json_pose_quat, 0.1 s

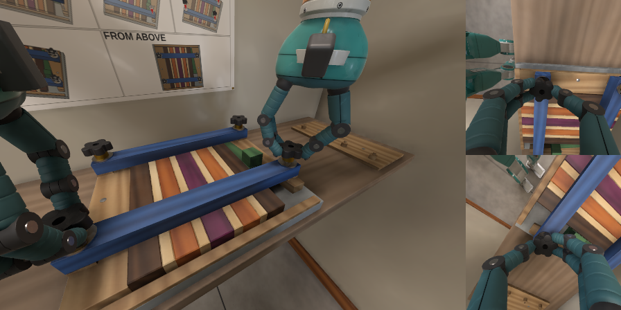R 346 -194 91, 1 4 -100, 70 71 3, 21, tips 0 -19 145, 12 19 146, -12 19 146. L 321 75 92, 0 -1 -100, 99 11 0, 22, tips 0 19 144, 12 -19 146, -12 -21 146. Base. Head -22 33. Camera 190 -33 211, 78 -31 -55, -37 -93 0
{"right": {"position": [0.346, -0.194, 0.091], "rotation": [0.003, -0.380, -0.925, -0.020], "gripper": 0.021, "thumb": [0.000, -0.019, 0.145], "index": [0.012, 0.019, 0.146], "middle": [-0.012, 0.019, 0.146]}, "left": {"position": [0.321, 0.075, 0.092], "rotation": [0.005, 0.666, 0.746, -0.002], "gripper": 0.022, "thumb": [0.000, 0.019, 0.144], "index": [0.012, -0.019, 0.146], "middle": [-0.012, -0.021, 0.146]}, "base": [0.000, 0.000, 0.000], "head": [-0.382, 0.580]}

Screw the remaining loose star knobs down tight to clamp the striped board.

{"right": {"position": [0.347, -0.195, 0.090], "rotation": [0.007, -0.586, -0.810, -0.016], "gripper": 0.006, "thumb": [0.000, -0.010, 0.142], "index": [0.012, 0.013, 0.145], "middle": [-0.012, 0.011, 0.144]}, "left": {"rotation": [0.004, 0.819, 0.574, -0.003], "gripper": 0.006, "thumb": [0.000, 0.000, 0.136], "index": [0.012, -0.004, 0.141], "middle": [-0.012, -0.003, 0.139]}}
